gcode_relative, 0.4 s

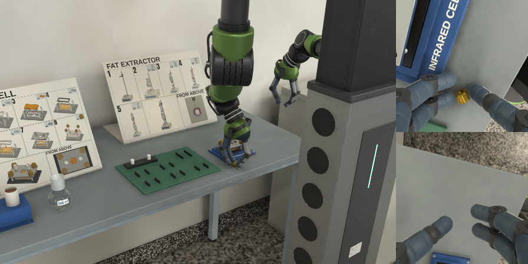R 388 -289 142, 0 0 -100, -95 -32 0, 20, tips 0 -19 146, 12 18 146, -12 18 146. L 295 6 17, 3 -3 -100, -96 -28 -1, 14, tips 0 16 145, 12 -15 146, -12 -15 147. Base. Camera -678 854 681, 75 -53 -40, -57 -82 2

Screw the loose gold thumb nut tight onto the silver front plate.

T1 G91 G1 X0.3 Y-0.1 Z-0.2 A0.0 B0.0 C0.0 S20.5
T2 G91 G1 X0.0 Y0.0 Z0.0 A0.0 B0.0 C0.0 S2.3
T2 M100 (thumb) 0.0 -3.6 0.0
T2 M100 (index) 0.0 4.4 -0.1
T2 M100 (middle) 0.0 5.1 0.0
